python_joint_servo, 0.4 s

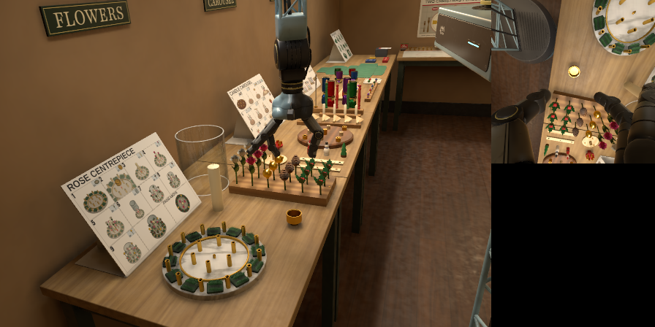R joints 24 54 -2 124 47 3 -73, 497 -217 257, 0 0 -100, 100 0 0, 80, tips 0 -53 176, 30 122 159, 0 50 178, -30 122 159. Torso joints 897. Camera 377 817 692, 23 -88 -41, -97 -22 -7
arm.servo_j([0.420, 0.947, -0.043, 2.165, 0.825, 0.045, -1.270])
arm.gripper.move(0.080)
arm.move_thumb(0.000, -0.053, 0.176)
arm.move_index(0.030, 0.122, 0.159)
arm.move_middle(0.000, 0.050, 0.178)
arm.move_ring(-0.030, 0.122, 0.159)
torso.move(0.897)

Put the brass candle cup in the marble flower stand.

arm.servo_j([0.428, 0.956, -0.036, 2.161, 0.828, 0.037, -1.277])
arm.move_index(0.030, 0.125, 0.156)
arm.move_ring(-0.030, 0.126, 0.156)
torso.move(0.858)
